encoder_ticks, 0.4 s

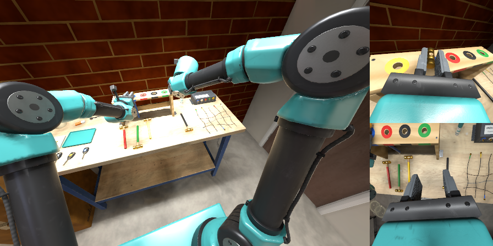R joints -18 15 114 -60 25 52, 641 -175 300, 66 10 -75, 14 -99 0, 48. L joints -14 41 100 -12 -45 -11, 803 79 221, 92 -40 1, -40 -92 0, 20. Camera 48 -27 626, 69 -23 -69, -32 -95 0
1845,2216,3348,1369,2328,2642,48,1887,2520,3191,1915,1533,1922,20

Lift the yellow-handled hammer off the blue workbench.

1845,2216,3348,1369,2328,2642,48,1887,2519,3194,1914,1531,1922,34
